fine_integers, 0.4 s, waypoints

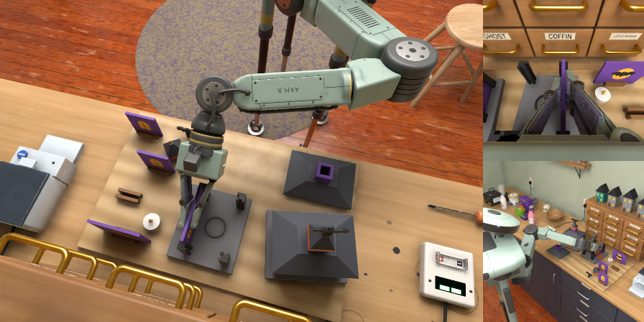R 844 75 99, 81 22 -54, 26 -96 0, 5. Base. Camera 920 242 713, -35 -21 -91, -51 86 -1
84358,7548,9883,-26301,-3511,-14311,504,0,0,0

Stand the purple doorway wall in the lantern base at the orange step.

84360,7545,9561,-26323,-3523,-14287,2000,18,-5,2
